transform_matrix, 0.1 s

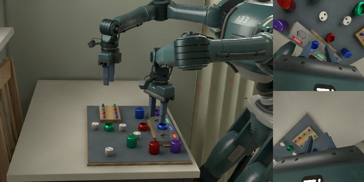R 518 -226 119, -1 0 -100, -43 -90 0, 40. L 367 29 75, 0 0 -100, 48 -88 0, 45. Base. Camera 625 1305 622, -13 -93 -33, -99 12 5
right matrix: 0.901 -0.433 -0.006 0.518 -0.433 -0.901 -0.002 -0.226 -0.005 0.004 -1.000 0.119; gripper: 0.040
left matrix: 0.879 0.476 0.003 0.367 0.476 -0.879 -0.004 0.029 0.000 0.005 -1.000 0.075; gripper: 0.045
base: 0.000 0.000 0.000

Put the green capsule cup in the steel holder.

right matrix: 0.901 -0.433 -0.007 0.518 -0.433 -0.901 -0.002 -0.226 -0.005 0.004 -1.000 0.119
left matrix: 0.909 0.417 -0.002 0.408 0.417 -0.909 -0.002 0.022 -0.002 0.001 -1.000 0.074
